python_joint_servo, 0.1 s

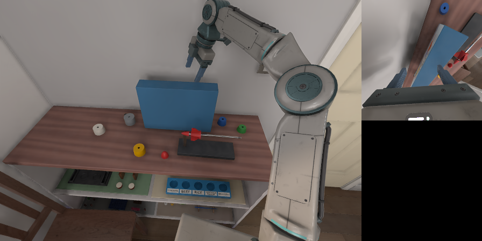R joints 4 47 67 57 -32 84 -83, 609 310 1141, 3 29 -96, -76 -62 -21, 81. Torso joints 480. Base. Head 17 46. Camera 0 174 1493, 67 21 -72, 30 -96 0
arm.servo_j([0.078, 0.814, 1.168, 0.999, -0.565, 1.465, -1.455])
arm.gripper.move(0.081)
torso.move(0.480)
base.move(0.000, 0.000, 0.000)
head.move(0.300, 0.799)

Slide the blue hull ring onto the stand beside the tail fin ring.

arm.servo_j([0.226, 0.793, 1.197, 1.067, -0.472, 1.428, -1.403])
arm.gripper.move(0.078)
